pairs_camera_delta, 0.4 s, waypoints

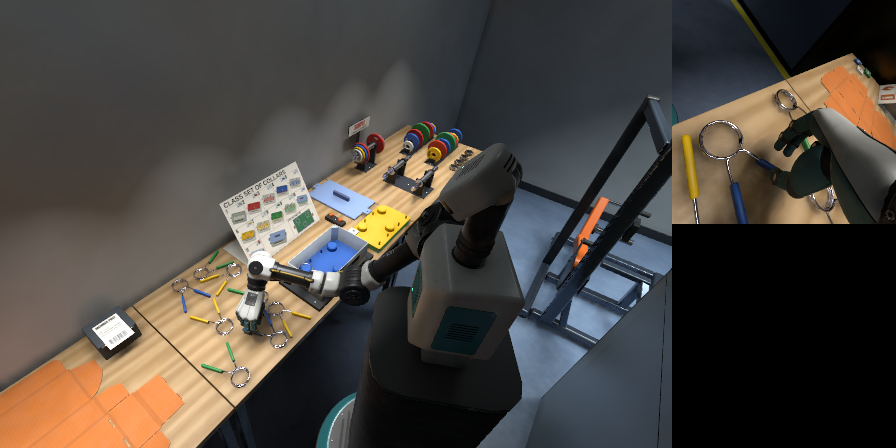R -266 342 1181, -6 78 63, -26 59 -76, 21, tips 15 28 124, 23 65 126, 6 65 125, -10 41 66, -21 39 59. Base. Camera 1099, 5 -75 -65

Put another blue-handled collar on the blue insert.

position x=-2 y=+28 z=+25 rotation rx=+0.1 ry=-0.2 rz=+0.4 grip=-1 thumb thumb_x=+0 thumb_y=+0 thumb_z=+0 ring ring_x=+0 ring_y=+0 ring_z=-1 little little_x=+1 little_y=+0 little_z=-1 | base forward=+0 left=+0 turn_left=+0.0
